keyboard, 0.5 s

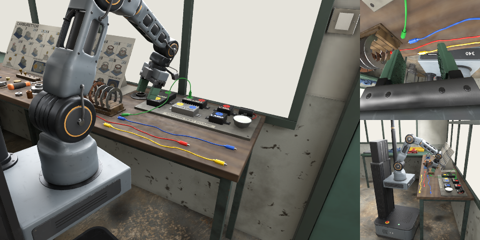R -108 313 886, -35 93 -10, 70 19 -69, 56. Base. Camera 425, 3 43 90, 100 -7 0

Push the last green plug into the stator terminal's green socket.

> a38 r10 s13 k16 e2 j12
